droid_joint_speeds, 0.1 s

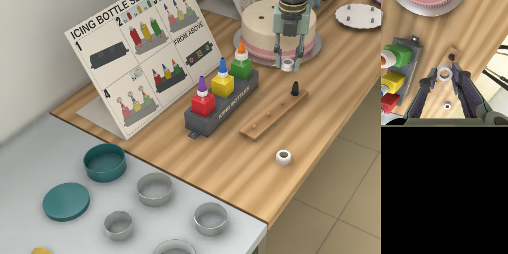R joints 49 102 -73 120 109 -98 -38, 610 86 125, 0 0 -100, -93 -38 0, 32. Torso joints 608. Base. Camera 176 1087 869, 45 -60 -66, -82 -56 -5

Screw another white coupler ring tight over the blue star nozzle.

[-0.04, 0.19, -0.08, -0.25, 0.08, 0.14, -1.48, 0.79, 0.021, 0.000, 0.000, 0.00]
